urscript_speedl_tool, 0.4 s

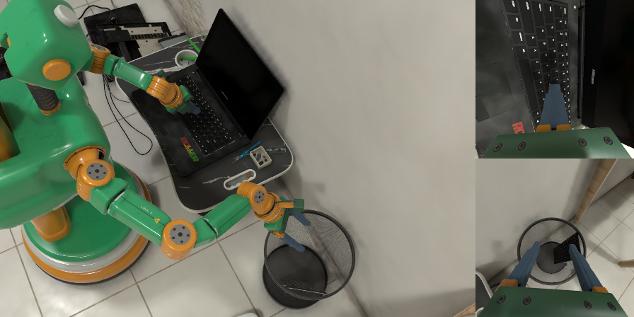R 237 1223 405, 64 75 -17, -27 2 -96, 60. L -56 1353 855, 43 87 24, 74 -50 46, 0. Camera 1649, 5 89 45, 100 -6 0

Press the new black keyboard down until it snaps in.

speedl(in_tool([0.000, 0.000, 0.000, 0.00, 0.00, 0.00]), a=5) # right
rq_move(64) # right
speedl(in_tool([-0.001, -0.007, 0.013, 0.00, 0.00, 0.00]), a=5) # left
rq_move(254) # left
